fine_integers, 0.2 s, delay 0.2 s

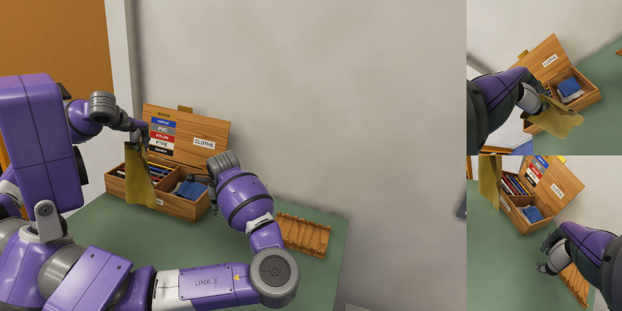R 487 -212 202, 0 0 -100, 90 43 0, 26, tips 15 26 124, 21 67 125, 4 68 125, -12 67 121. L 524 78 302, 14 0 -99, -99 -1 -14, 0, tips 15 -40 123, 21 -54 125, 4 -55 124, -13 -51 122. Base. Camera -238 -550 787, 83 33 -46, 40 -91 6
48658,-21206,20237,16705,26601,-62,2641,1485,2613,12404,2116,6740,12527,382,6768,12533,-1215,6745,12145,52431,7778,30210,-21617,21419,-1485,0,1456,-4011,12263,2092,-5400,12494,415,-5533,12435,-1295,-5118,12191,0,0,0

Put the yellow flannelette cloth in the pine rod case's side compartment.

48662,-21176,20237,16703,26601,-66,2627,1497,2592,12407,2111,6685,12524,384,6772,12530,-1212,6749,12142,52433,7807,30210,-21620,21419,-1484,0,1628,-4547,12094,2029,-4893,12298,418,-5555,12417,-1294,-5178,12189,2037,-5675,16
